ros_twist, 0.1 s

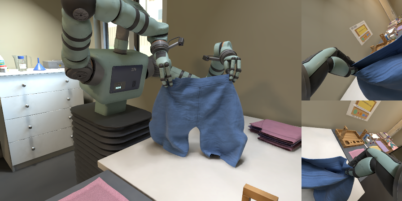R 464 -91 267, 18 17 -97, 54 -84 -5, 0, tips 12 32 105, 18 42 105, 2 40 105. L 602 90 281, 25 -48 -84, -68 52 -51, 0, tips 14 -35 104, 18 -42 105, 3 -36 104. Base. Camera 863 -608 366, -66 71 -23, 73 68 1

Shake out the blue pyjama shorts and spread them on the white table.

right_twist: {linear: {x: 0.056, y: -0.037, z: 0.089}, angular: {x: 0.06, y: -0.34, z: 0.67}}
right_gripper: {position: 0.000}
right_thumb: {thumb_x: 0.000, thumb_y: 0.000, thumb_z: 0.000}
right_index: {index_x: 0.000, index_y: 0.000, index_z: 0.000}
right_middle: {middle_x: 0.000, middle_y: 0.000, middle_z: 0.000}
left_twist: {linear: {x: -0.016, y: 0.025, z: 0.081}, angular: {x: -0.07, y: 0.20, z: 0.43}}
left_gripper: {position: 0.000}
left_thumb: {thumb_x: 0.000, thumb_y: 0.000, thumb_z: 0.000}
left_index: {index_x: 0.000, index_y: 0.000, index_z: 0.000}
left_middle: {middle_x: 0.000, middle_y: 0.000, middle_z: 0.000}
cmd_vel: {linear: {x: 0.000, y: 0.000}, angular: {z: 0.00}}
